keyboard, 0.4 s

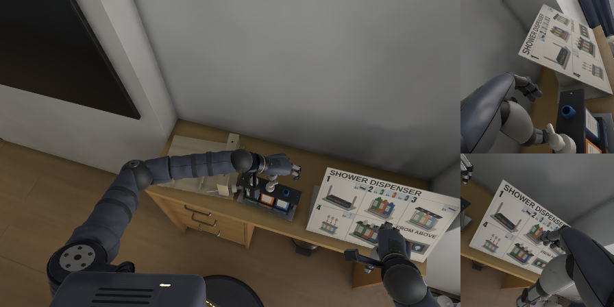R 334 852 145, 0 100 0, 42 0 91, 96, tips 15 -12 123, 21 106 124, 4 106 125, -13 107 122, -28 104 102. L 136 980 406, 25 97 4, -96 25 -13, 56, tips 11 -9 124, 24 -80 125, 6 -80 125, -10 -41 66, -21 -39 60. Base. Camera 1995, -5 89 46, 100 6 0

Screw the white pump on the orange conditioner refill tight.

L> a5 r13 s20 q3 x6 thumb 3 -2 0
